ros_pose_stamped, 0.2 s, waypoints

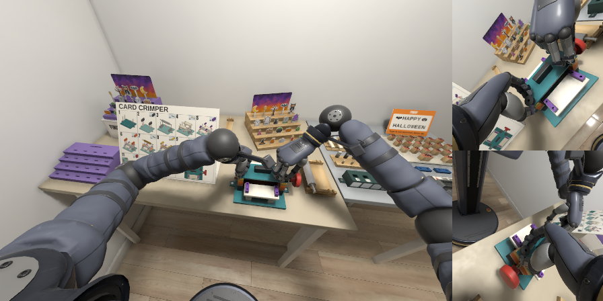R 493 -96 116, 0 1 -100, -53 85 1, 21, tips 16 28 124, 24 64 125, 6 64 124, -9 40 58, -22 40 52. L 476 51 115, 0 -1 -100, -98 21 -1, 22, tips 14 -28 124, 24 -64 125, 6 -65 125, -9 -41 57, -22 -40 52. Base. Camera 132 20 522, 72 18 -67, 25 -97 0
right_pose: {position: {x: 0.4934, y: -0.0964, z: 0.1156}, orientation: {x: 0.277, y: -0.961, z: -0.005, w: 0.001}}
right_gripper: {position: 0.0210}
right_thumb: {thumb_x: 0.0164, thumb_y: 0.0279, thumb_z: 0.1238}
right_index: {index_x: 0.0240, index_y: 0.0639, index_z: 0.1247}
right_middle: {middle_x: 0.0060, middle_y: 0.0639, middle_z: 0.1239}
right_ring: {ring_x: -0.0094, ring_y: 0.0399, ring_z: 0.0576}
right_little: {little_x: -0.0216, little_y: 0.0398, little_z: 0.0525}
left_pose: {position: {x: 0.4760, y: 0.0512, z: 0.1153}, orientation: {x: 0.627, y: -0.779, z: 0.006, w: 0.002}}
left_gripper: {position: 0.0219}
left_thumb: {thumb_x: 0.0142, thumb_y: -0.0277, thumb_z: 0.1244}
left_index: {index_x: 0.0239, index_y: -0.0639, index_z: 0.1246}
left_middle: {middle_x: 0.0062, middle_y: -0.0652, middle_z: 0.1248}
left_ring: {ring_x: -0.0092, ring_y: -0.0413, ring_z: 0.0573}
left_little: {little_x: -0.0218, little_y: -0.0405, little_z: 0.0518}
base: {forward: 0.0000, left: 0.0000, turn_left: 0.000}

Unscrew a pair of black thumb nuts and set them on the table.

right_pose: {position: {x: 0.4936, y: -0.0966, z: 0.1154}, orientation: {x: 0.200, y: -0.980, z: -0.001, w: 0.001}}
right_gripper: {position: 0.0262}
right_thumb: {thumb_x: 0.0154, thumb_y: 0.0249, thumb_z: 0.1238}
right_index: {index_x: 0.0240, index_y: 0.0659, index_z: 0.1247}
right_middle: {middle_x: 0.0060, middle_y: 0.0679, middle_z: 0.1239}
right_ring: {ring_x: -0.0096, ring_y: 0.0401, ring_z: 0.0576}
right_little: {little_x: -0.0214, little_y: 0.0396, little_z: 0.0528}
left_pose: {position: {x: 0.4759, y: 0.0524, z: 0.1152}, orientation: {x: 0.550, y: -0.835, z: -0.002, w: -0.001}}
left_gripper: {position: 0.0282}
left_thumb: {thumb_x: 0.0151, thumb_y: -0.0253, thumb_z: 0.1244}
left_index: {index_x: 0.0239, index_y: -0.0679, index_z: 0.1246}
left_middle: {middle_x: 0.0062, middle_y: -0.0692, middle_z: 0.1248}
left_ring: {ring_x: -0.0091, ring_y: -0.0418, ring_z: 0.0571}
left_little: {little_x: -0.0214, little_y: -0.0400, little_z: 0.0517}
base: {forward: -0.0001, left: 0.0000, turn_left: 0.000}
